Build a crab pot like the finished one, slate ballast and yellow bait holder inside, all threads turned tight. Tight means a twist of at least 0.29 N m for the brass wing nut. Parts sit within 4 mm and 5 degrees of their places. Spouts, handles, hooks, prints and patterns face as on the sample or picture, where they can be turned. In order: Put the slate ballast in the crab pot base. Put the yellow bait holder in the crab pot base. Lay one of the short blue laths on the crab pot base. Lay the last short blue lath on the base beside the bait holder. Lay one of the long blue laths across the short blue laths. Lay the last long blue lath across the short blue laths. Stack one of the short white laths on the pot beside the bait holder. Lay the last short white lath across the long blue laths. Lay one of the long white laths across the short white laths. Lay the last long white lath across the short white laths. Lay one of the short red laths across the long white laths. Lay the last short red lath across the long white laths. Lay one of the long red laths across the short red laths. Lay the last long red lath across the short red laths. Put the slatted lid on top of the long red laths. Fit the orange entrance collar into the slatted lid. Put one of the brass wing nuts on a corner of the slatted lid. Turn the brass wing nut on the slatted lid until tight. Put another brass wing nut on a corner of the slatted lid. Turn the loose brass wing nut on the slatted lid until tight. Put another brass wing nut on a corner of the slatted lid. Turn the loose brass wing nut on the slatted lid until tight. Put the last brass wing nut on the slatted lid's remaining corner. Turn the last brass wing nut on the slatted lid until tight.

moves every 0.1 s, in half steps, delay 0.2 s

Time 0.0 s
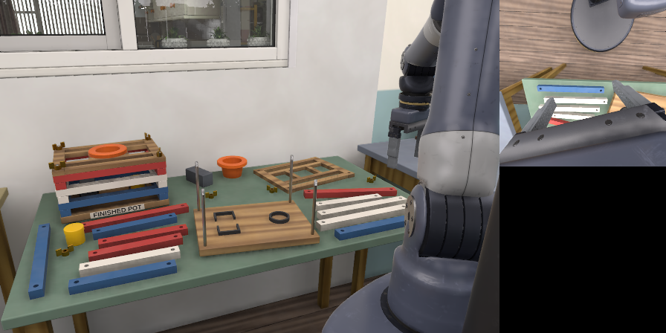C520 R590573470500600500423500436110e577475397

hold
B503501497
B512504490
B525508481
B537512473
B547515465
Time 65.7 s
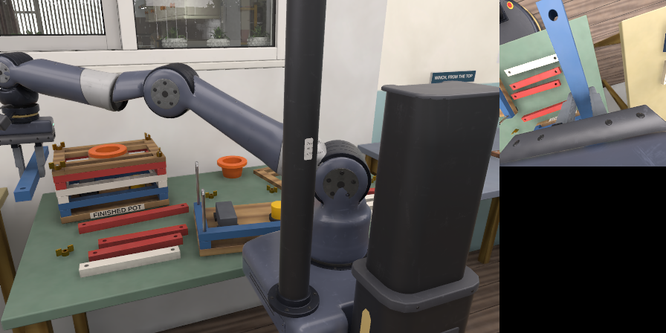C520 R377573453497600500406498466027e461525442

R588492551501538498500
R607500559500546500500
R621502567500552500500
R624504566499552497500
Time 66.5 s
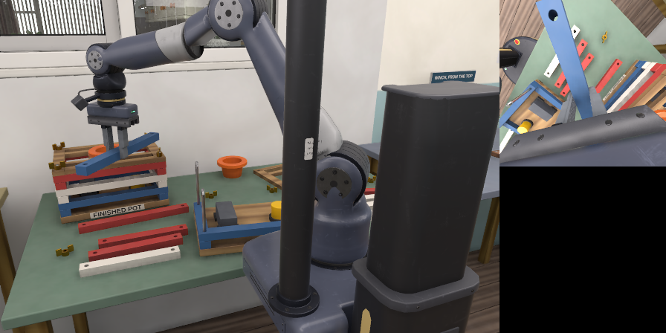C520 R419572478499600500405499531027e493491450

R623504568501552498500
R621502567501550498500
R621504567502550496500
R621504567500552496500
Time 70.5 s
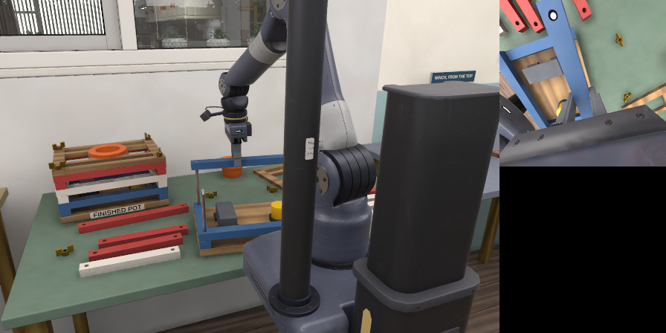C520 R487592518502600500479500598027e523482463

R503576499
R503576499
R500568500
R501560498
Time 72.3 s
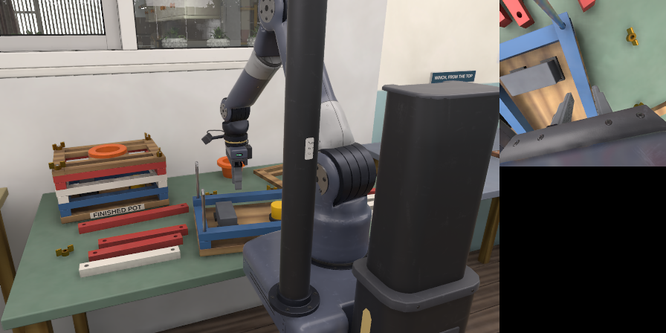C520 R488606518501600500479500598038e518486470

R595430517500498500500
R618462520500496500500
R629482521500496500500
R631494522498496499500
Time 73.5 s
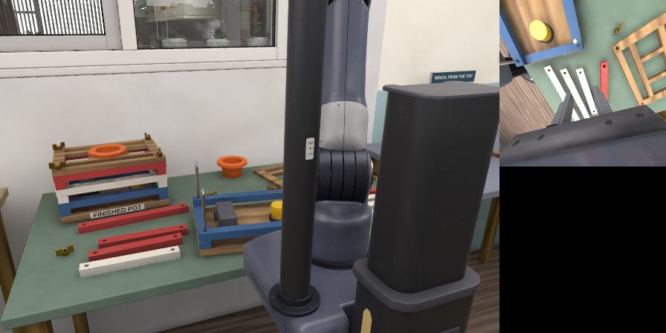C520 R554580531500600500473500596038e546478460

R567596511499498497500
R533616506
R510608503
R500584500
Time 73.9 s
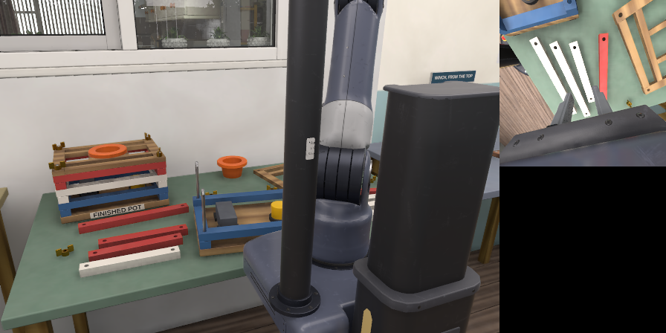C520 R575592535499600499471501596038e556484471

R499554497
R501526498
hold
hold
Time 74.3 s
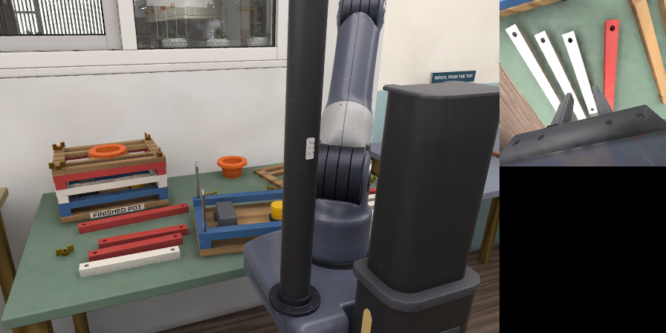C520 R577610536500600499471501596038e559490481

R498498499
hold
hold
hold
R498500499
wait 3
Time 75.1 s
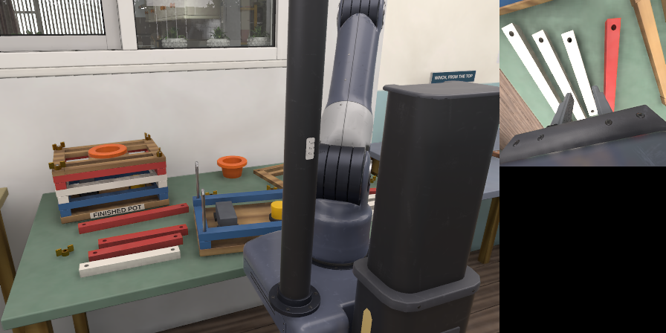C520 R577611536500600499471501596038e559491482

R499512497
R499530497
R501552498
R501566498502500501500
R501568498
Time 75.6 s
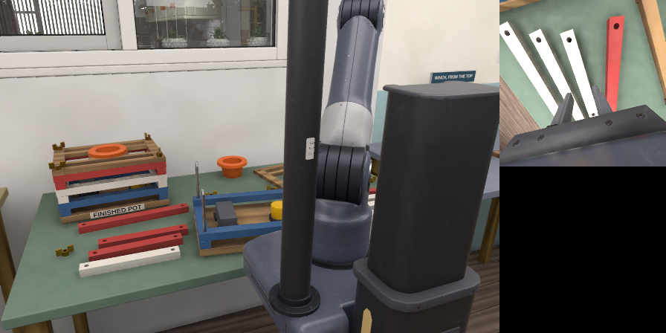C520 R576615536500600499471501596038e560492484

R500558500
R500544500
R499530497
R499514497
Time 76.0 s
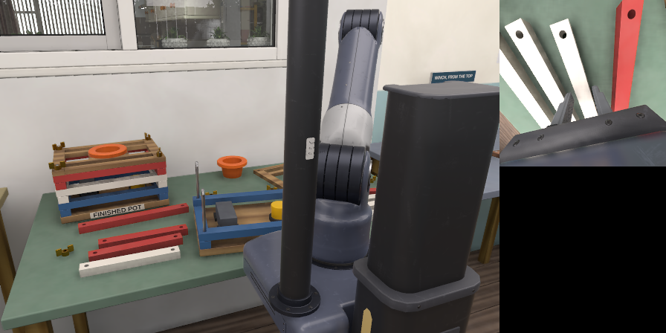C520 R577629536499600499471500596038e563499492

R500504500
hold
R500498500500500500462
hold
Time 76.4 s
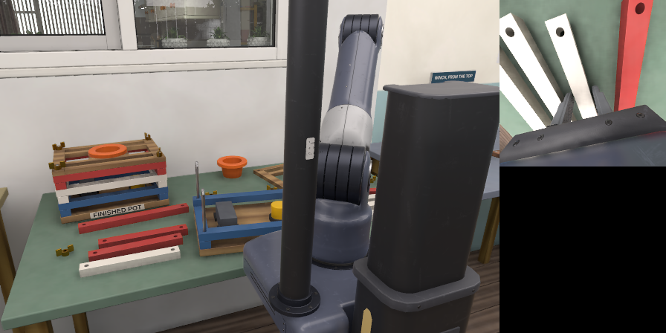C520 R577632536499600500471500596038e564502494

hold
hold
hold
hold
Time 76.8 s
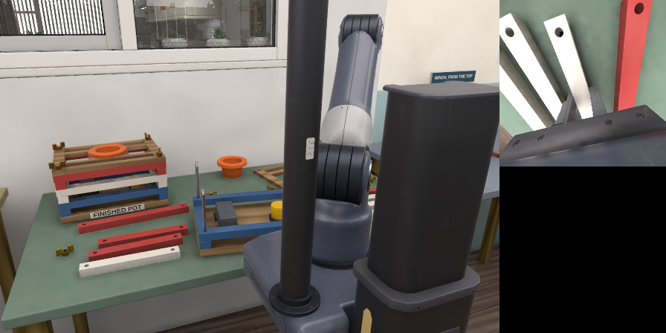C520 R577632536499600500471500596026e564502494

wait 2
R501482498
R501458498
R499426497
R496402498500498500500
R487382491500488500500
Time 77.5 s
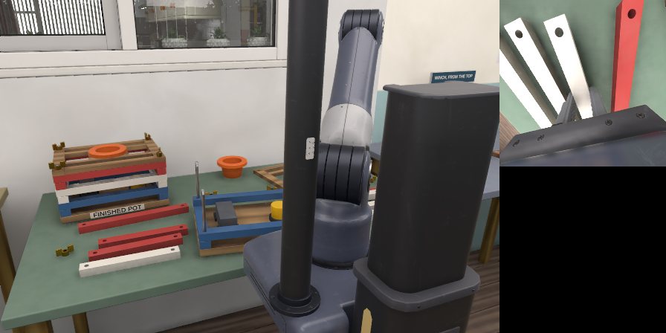C520 R577626536499600500471500596026e563499492

R475382480500474500500
R453396464500454500500
R435418452500438500500
R427438445500430500500
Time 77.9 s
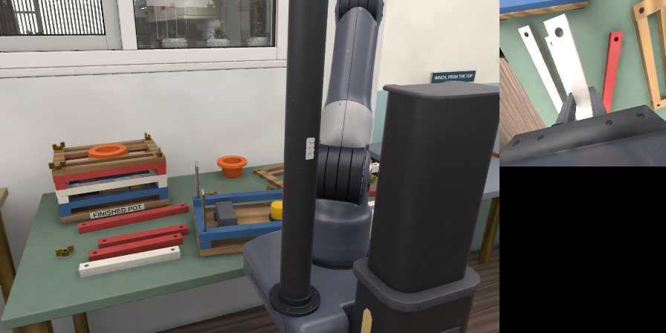C520 R573602533500600500458499591026e557487476

R424450443497426501500
R424456443497424501500
R422456443500424500500
R424458443500426500500
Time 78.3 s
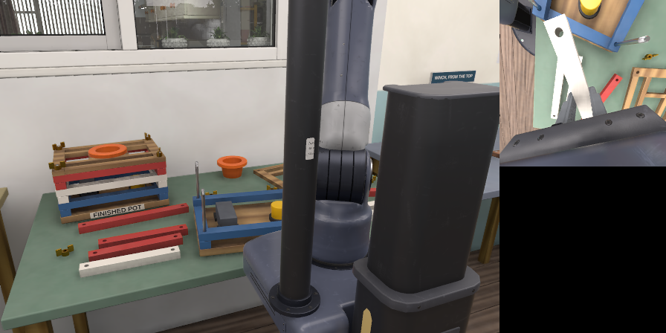C520 R557589521500600500418500557026e548478459

R425460444499426502500
R430474449499430502500
R438492455499438502500
R460516472499460502500
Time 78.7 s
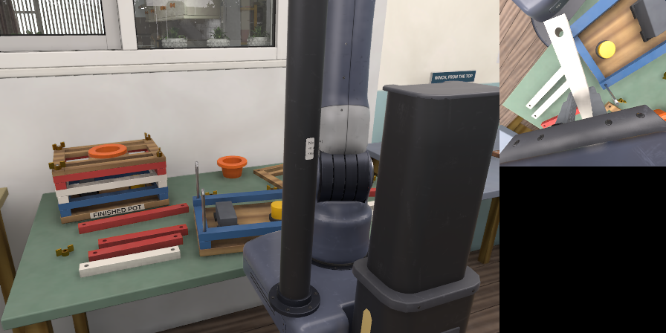C520 R543581510500600500401500511026e543474441

R481530485500482500500
R495522497500494500500
hold
R500500500
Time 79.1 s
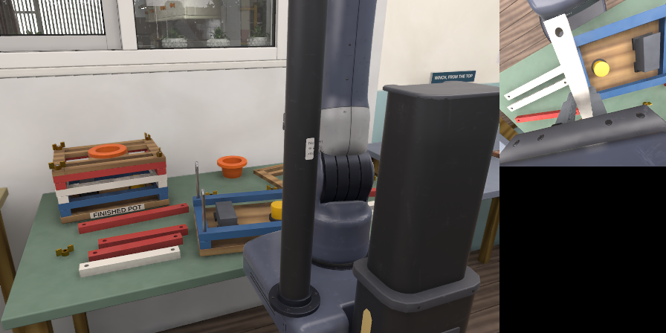C520 R534584502500600500402500479026e542474436

hold
hold
R502504501
R502508501498502499500
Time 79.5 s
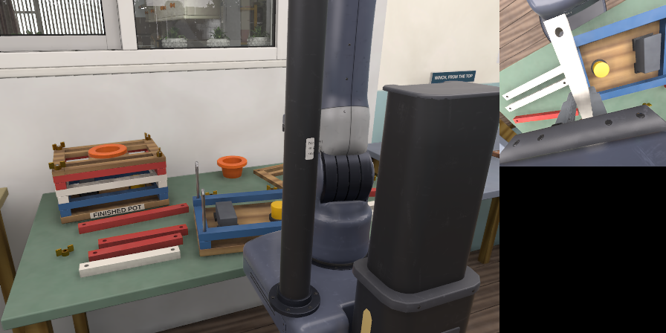C520 R534584502500600500402500479026e542474437

R502510501
R500510500
R501510498
R501510498
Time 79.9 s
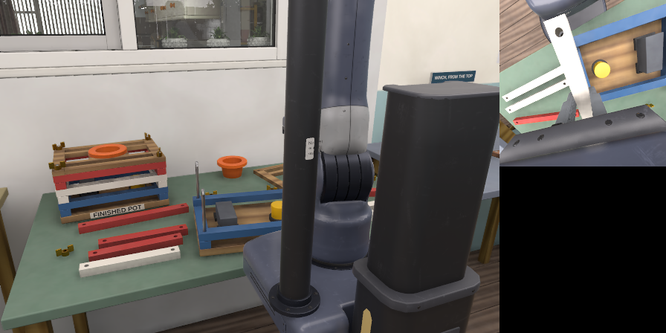C520 R534586503500600499402500480026e542474439

R501512498
R500512500
R502510501
R502510501
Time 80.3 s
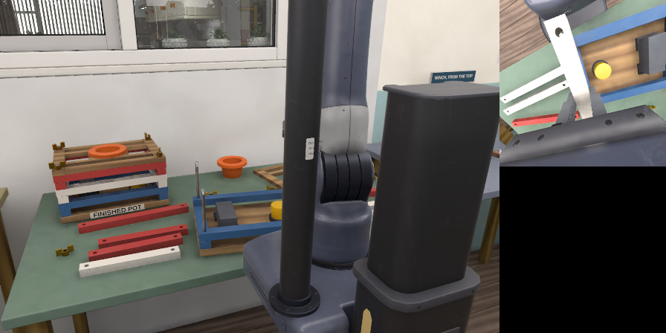C520 R534589502500600499402500480026e542474440

R500508500
R500504500
hold
hold
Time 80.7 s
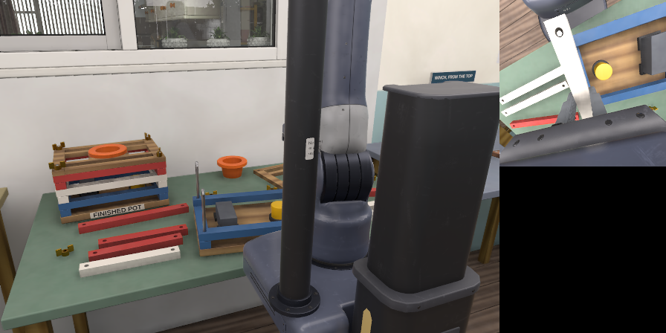C520 R534591503500600499402500480026e541474443

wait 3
R502500501
hold
hold
R500516500
R501534498
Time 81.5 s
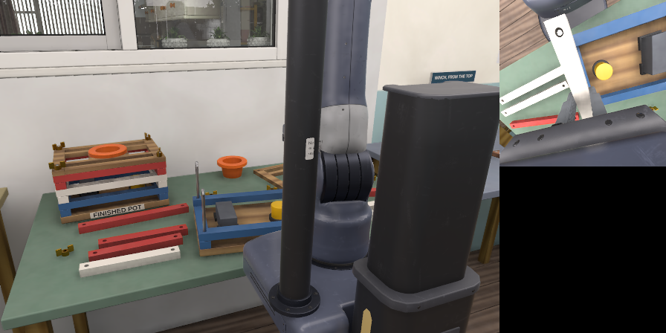C520 R534591503500600499402500480026e541475443

R500558500
R500574500
R500578500502500501500
R501572498
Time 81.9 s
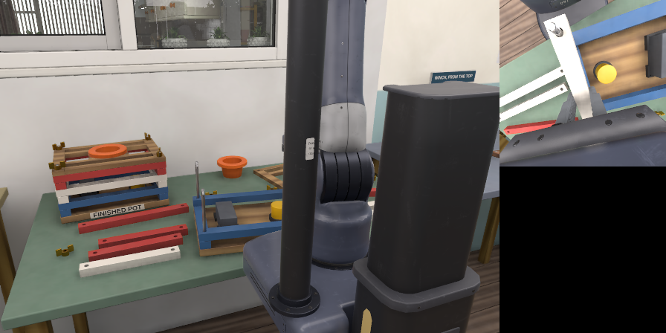C520 R534600503500600499402500480026e541476450

R501550498
R501530498500500500511
R501514498
hold
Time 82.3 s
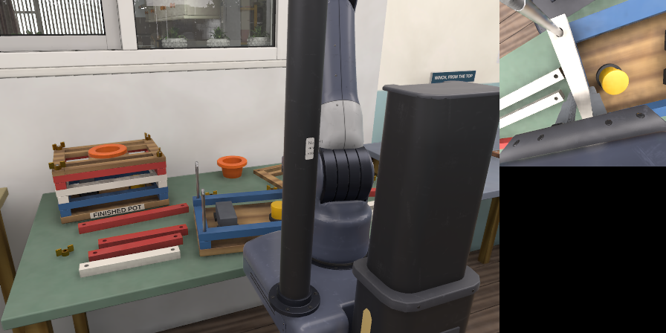C520 R534613503500600499402500480026e539480465

hold
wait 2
R502482501
R500462500
R496434498500502500500
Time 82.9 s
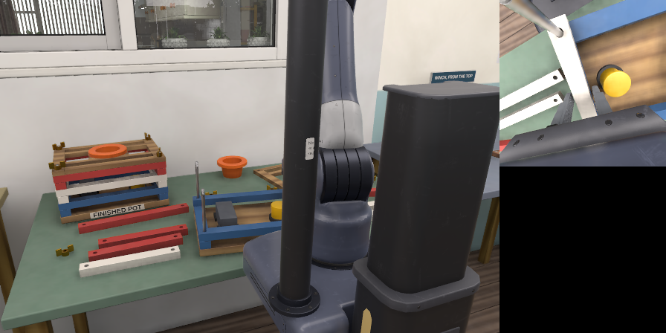C520 R534615503500600500402500480037e539481467

R486412497500504500500
R454416493500516500500
R418440488500528500503
R390474485499536502500
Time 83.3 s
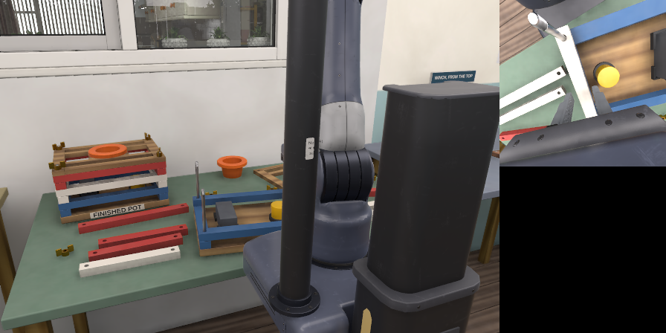C520 R533605503500600500402500481037e540476453

R378504483499540502500
R373520480497544501500
R374522478499544502500
R376522470499544502500
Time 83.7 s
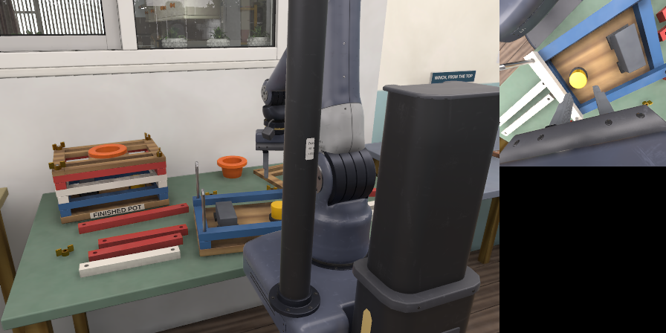C520 R512595499500600500400500505040e536475447

R377522462499544502503
R379522454499544502500
R381522446501544503500
R387522440501544503500
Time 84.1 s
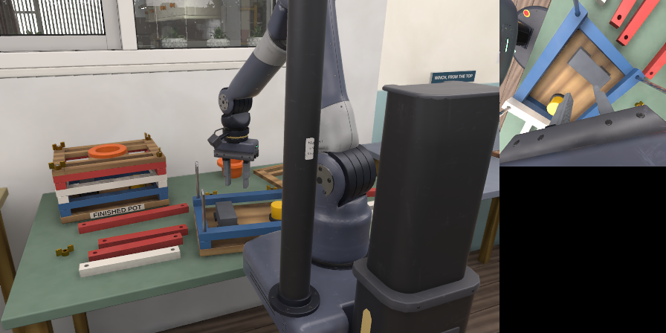C520 R486599493501600499407501537043e524478452

R390522435499544502500
R394522430499542502500
R396522427499542502503
R396522422499542502500
